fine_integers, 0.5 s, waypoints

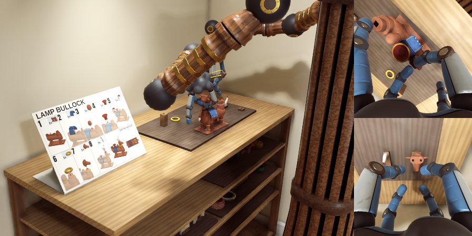R 817 -322 1009, 0 0 -100, 83 -56 0, 54, tips 0 -37 179, 36 0 179, 0 36 179, -36 0 179. L 569 -28 1000, 4 -34 -94, -99 -11 0, 9, tips 0 16 162, 116 0 177, 0 -13 160, -116 0 177. Base. Camera -652 1270 1654, 68 -63 -37, -67 -74 2
81727,-32242,100945,27699,14795,24,5389,0,-3716,17912,3627,34,17921,19,3633,17927,-3628,-4,17922,56876,-2785,99992,21466,-19227,3780,900,0,1550,16168,11572,0,17711,6,-1310,16007,-11557,0,17672,0,0,0

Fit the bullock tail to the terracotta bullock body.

81722,-32251,100953,27700,14796,24,5391,0,-3690,17957,3639,33,17917,19,3644,17923,-3638,-4,17918,56899,-2727,98955,21470,-19227,3782,0,0,1271,15974,11619,0,17630,9,-813,15763,-11519,0,17689,0,-4,-2
